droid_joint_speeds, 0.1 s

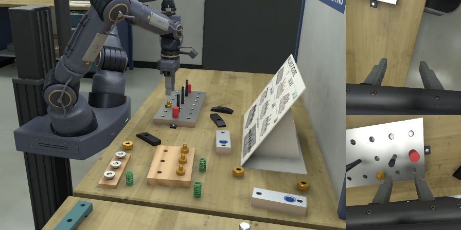R joints -21 38 32 99 -34 69 69, 360 52 121, 0 0 -100, 0 -100 0, 41. L joints -48 -34 -50 101 -46 100 -87, 241 459 223, -1 0 -100, -99 -15 1, 61. Torso joints 448. Base. Camera 695 -1230 559, -23 90 -38, 97 25 1

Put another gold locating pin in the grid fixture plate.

[0.60, -0.37, -0.08, 0.21, 0.04, -0.08, -0.66, 0.63, 0.00, 0.00, -0.01, -0.01, 0.00, 0.00, -0.01, 0.45, -0.001, 0.000, 0.000, 0.00]
